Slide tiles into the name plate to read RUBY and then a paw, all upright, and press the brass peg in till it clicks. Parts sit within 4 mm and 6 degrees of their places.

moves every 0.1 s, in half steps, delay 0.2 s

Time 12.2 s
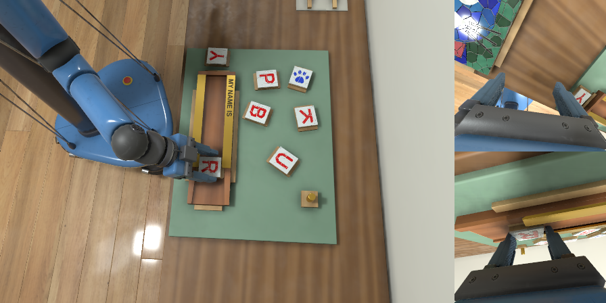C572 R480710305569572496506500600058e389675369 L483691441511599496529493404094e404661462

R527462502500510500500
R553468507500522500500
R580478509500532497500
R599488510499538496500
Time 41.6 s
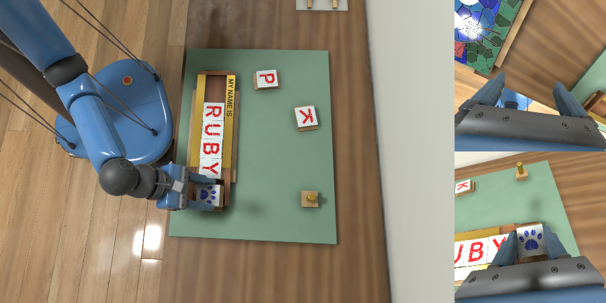C572 R479704286573568496494500400051e395674357 L483691441511599496529493404094e404661462

R500518513
R501514524
R501508537
R501502547
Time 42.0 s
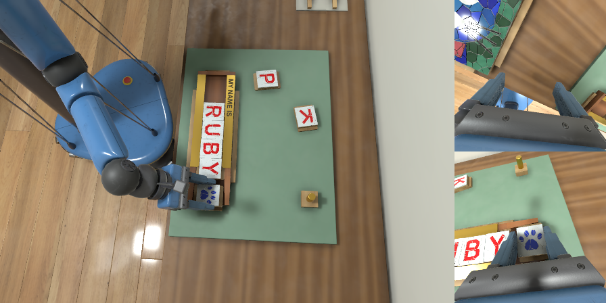C572 R479708287573569496494500400051e395674358 L483691441511599496529493404094e404661462

R503500553
R503500553500500500500
R504500550
R503500546
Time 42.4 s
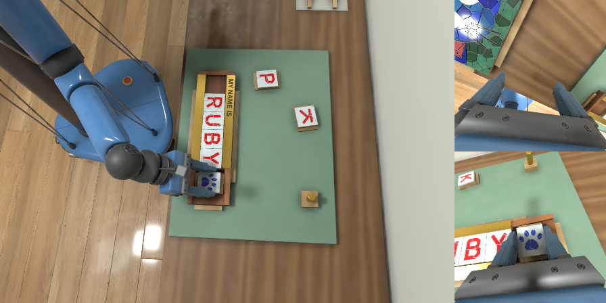C572 R480709297573569496494500400051e391675365 L483691441511599496529493404094e404661462

R502500539
R502500526500500500510
R501500514500500500507
hold
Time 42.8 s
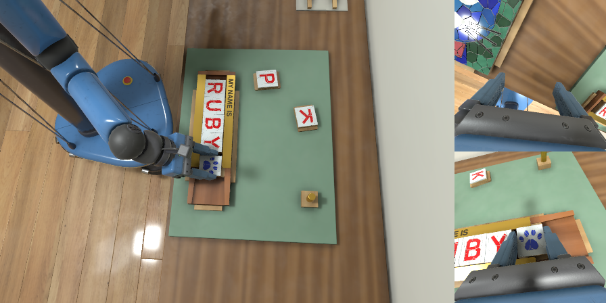C572 R480709307573568495494499400051e387675371 L483691441511599496529493404094e404661462

hold
hold
R500500500
hold
